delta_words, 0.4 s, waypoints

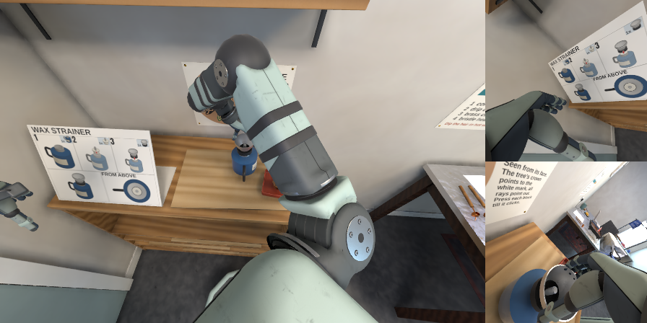R 13 486 480, -2 100 1, 99 2 -15, 72, tips 13 -6 105, 19 77 106, 3 80 105, -10 77 102. L -457 363 148, 0 100 0, 69 0 -72, 81, tips 13 10 103, 18 -89 104, 3 -89 105, -11 -90 102. Base. Head -44 52. Camera 660, 0 79 61, 100 0 0

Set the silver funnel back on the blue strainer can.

R right 3 down 5 near 4 cw 42 close 15t502519503i498492500m500494500r500498500 L right 0 tipaway 0 B500500500
